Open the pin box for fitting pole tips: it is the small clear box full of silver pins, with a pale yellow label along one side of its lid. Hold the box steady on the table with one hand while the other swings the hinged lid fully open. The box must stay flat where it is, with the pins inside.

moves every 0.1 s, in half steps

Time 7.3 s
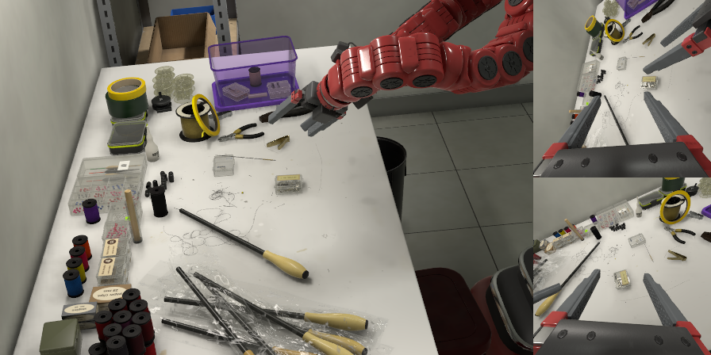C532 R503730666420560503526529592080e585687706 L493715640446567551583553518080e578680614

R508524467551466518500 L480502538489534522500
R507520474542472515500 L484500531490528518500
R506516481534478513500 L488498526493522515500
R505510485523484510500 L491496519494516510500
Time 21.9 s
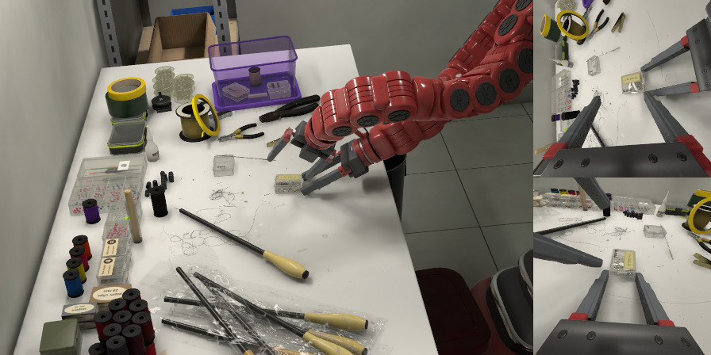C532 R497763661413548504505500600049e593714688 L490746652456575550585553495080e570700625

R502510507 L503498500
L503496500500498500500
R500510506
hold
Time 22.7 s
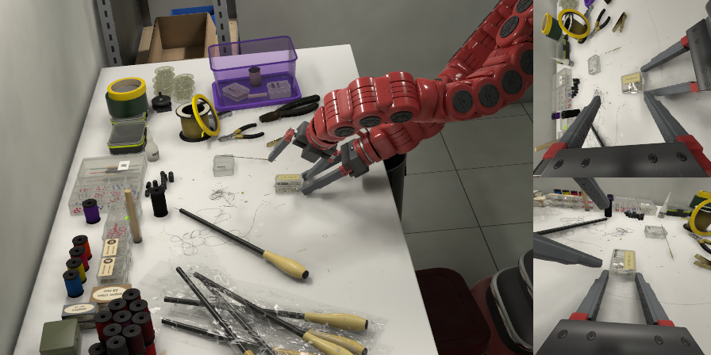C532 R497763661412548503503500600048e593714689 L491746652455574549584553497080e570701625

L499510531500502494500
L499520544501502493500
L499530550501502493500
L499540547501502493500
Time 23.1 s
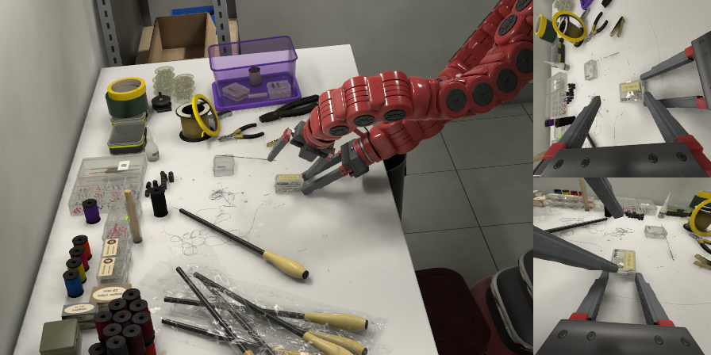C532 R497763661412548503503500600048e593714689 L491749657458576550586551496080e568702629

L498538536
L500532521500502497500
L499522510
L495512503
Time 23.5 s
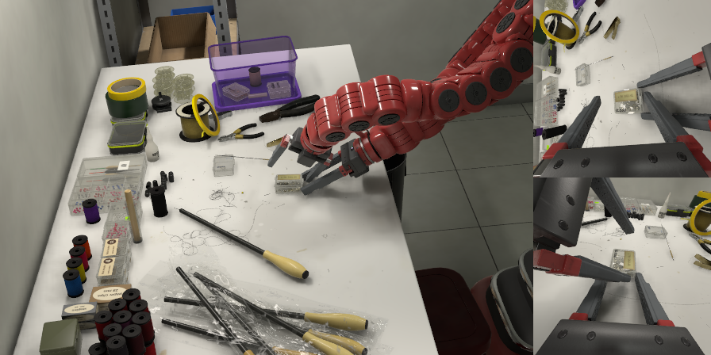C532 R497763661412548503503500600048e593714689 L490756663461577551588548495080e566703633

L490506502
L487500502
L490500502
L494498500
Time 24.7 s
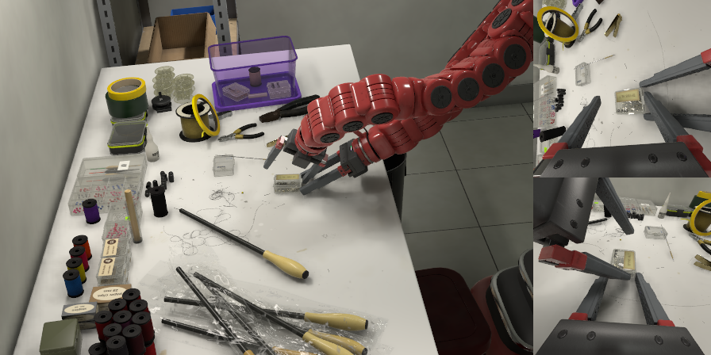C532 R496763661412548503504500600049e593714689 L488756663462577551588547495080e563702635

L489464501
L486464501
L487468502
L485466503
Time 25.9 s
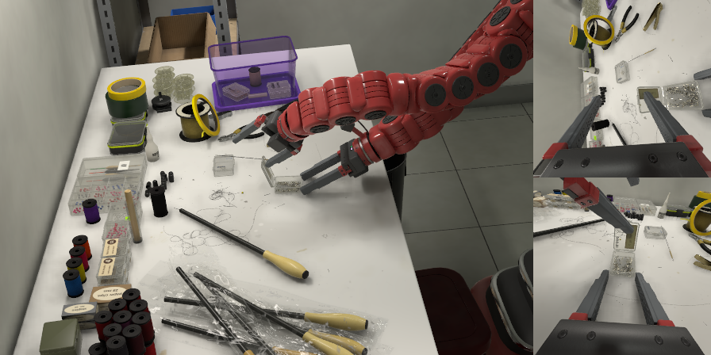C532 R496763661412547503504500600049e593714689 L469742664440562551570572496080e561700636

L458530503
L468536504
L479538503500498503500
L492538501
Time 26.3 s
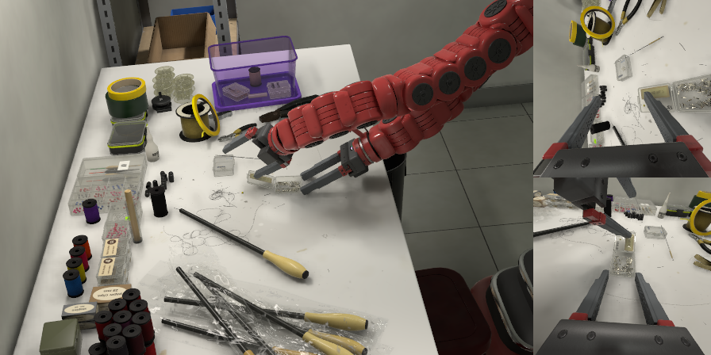C532 R496763661412548503504500600048e593714689 L464748665438559551567574496080e555699638

L496526502
L500518500
L500508503498500499500
hold
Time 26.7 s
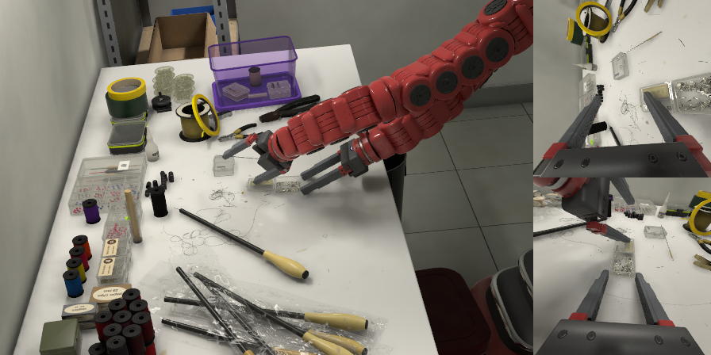C532 R496763661412548503504500600049e593714689 L464752665438559551567574496080e554699638

hold
hold
hold
R503506503501500496532 L503496500
R503504503 L504488495
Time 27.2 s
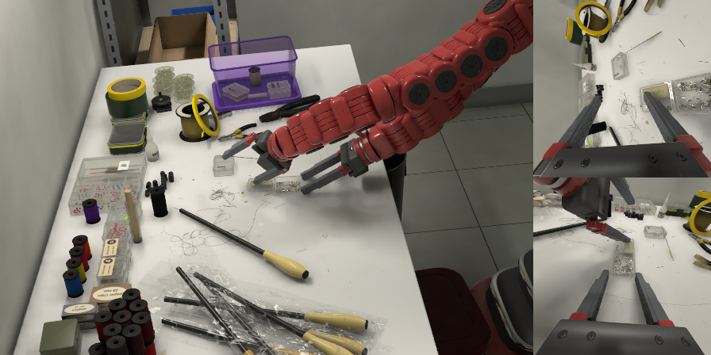C532 R496763661412548503504500600048e593714689 L463752665438560551567574496080e554698639

R503502503 L508472488
R504498495500500497500 L513456482502502501500
R505494491 L518442470503504500500
R511486494498504499500 L521440463504506498500
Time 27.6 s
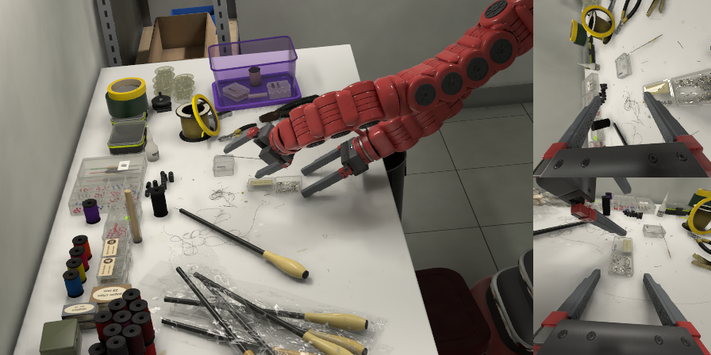C532 R497763662413549504504500600080e593714690 L465746662438559551567574496080e556698636

R524470497 L528436458505506497500
R538452499 L531438458505506497500
R551438502 L532442457505506497500
R557432499 L525446458505506497500
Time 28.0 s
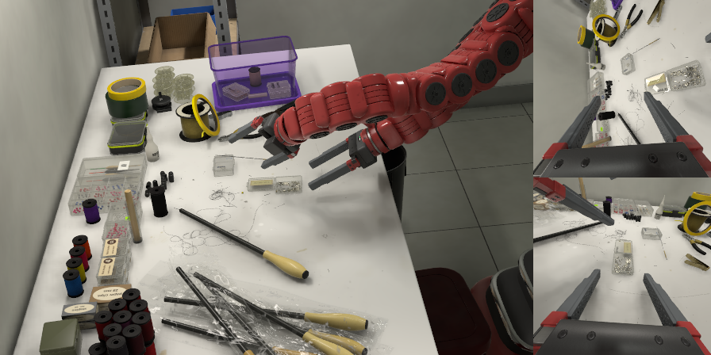C532 R503756661413549505505501600080e593714696 L470735654441559555569573496080e559695628

R554440499 L523458462505506497500
R544448498 L519464466505504497500
R530462499 L514474478504504498500
R516476503 L510482488
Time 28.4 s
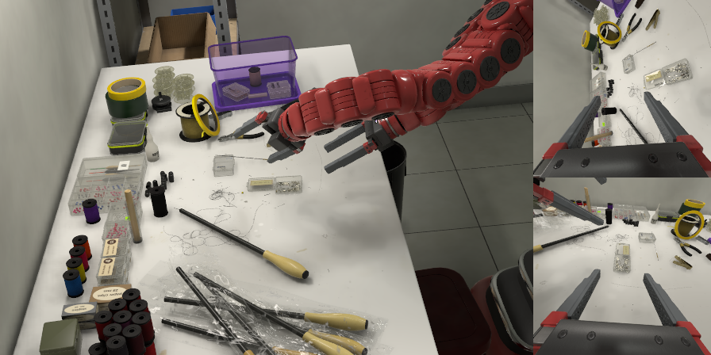C532 R511747660413550504505500600080e594713701 L473729647444559558570571496080e560690622

R507486501500500500500 L504488495502502501500
hold
hold
hold
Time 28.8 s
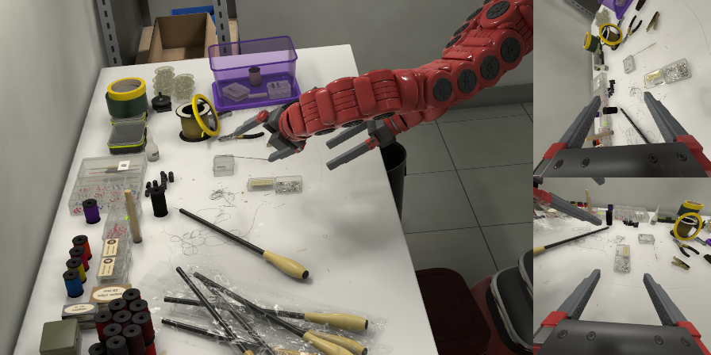C532 R512746660413550504505500600080e593712702 L474728646444558559570572496080e560690621

hold
hold
hold
hold
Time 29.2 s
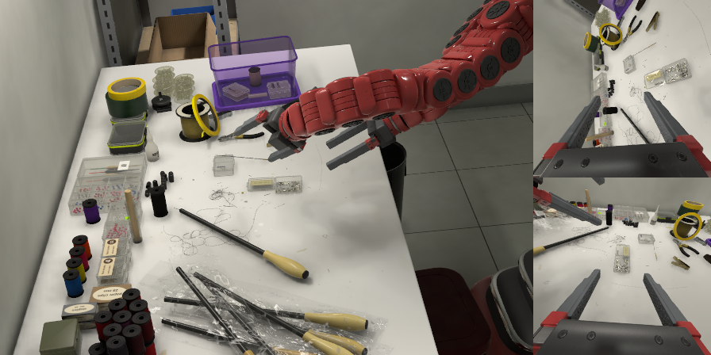C532 R512746660413550504505500600080e593712702 L474728647444558559570572496080e560690621

hold
hold
hold
hold
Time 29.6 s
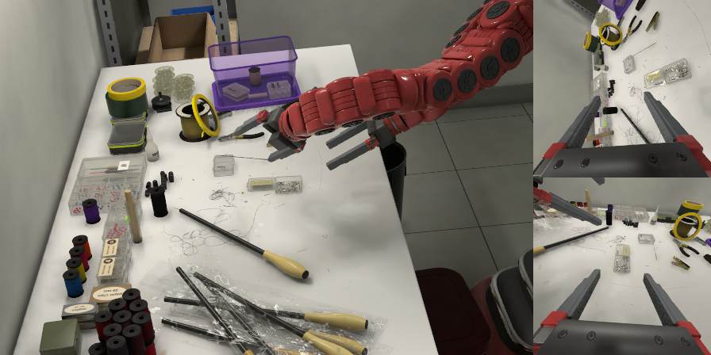C532 R512746660413550504505500600080e593712702 L474728647444558559570572496080e560690621

done
